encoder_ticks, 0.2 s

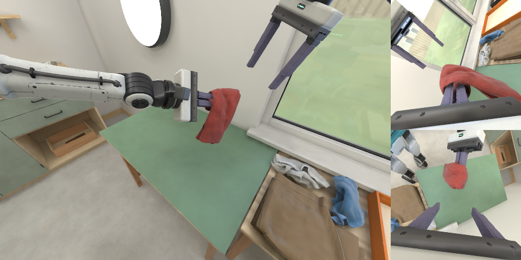R joints 109 31 -72 60 -79 105 -79, 577 -198 482, 15 29 -95, 90 36 25, 100. L joints 113 30 -116 103 77 -4 155, 550 -92 398, 41 -84 -35, -64 1 -77, 4. Torso joints 393. Base. Head 0 41. Camera 154 0 630, 75 0 -66, 0 -100 0
3283,2405,1225,2726,1146,3242,1154,100,3328,2388,728,3219,2924,2007,3815,4,393,0,0,2048,2049,2517

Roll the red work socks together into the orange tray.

3283,2404,1225,2725,1146,3243,1154,100,3318,2389,757,3209,3097,1961,3741,0,392,0,0,2048,2048,2517
